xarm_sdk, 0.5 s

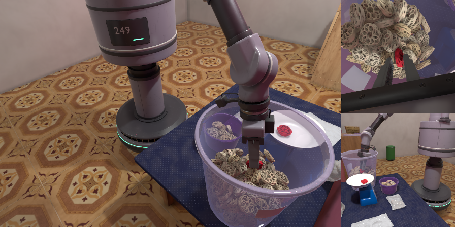R 553 369 181, 19 14 -97, -93 35 -13, 24. Camera 899 174 654, -76 -5 -65, -1 100 -7
arm.set_servo_cartesian([553.5, 369.0, 181.2, -172.4, 11.5, -109.3])
arm.set_gripper_position(189)

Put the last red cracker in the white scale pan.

arm.set_servo_cartesian([553.3, 369.0, 178.1, -171.9, 11.7, -109.2])
arm.set_gripper_position(158)
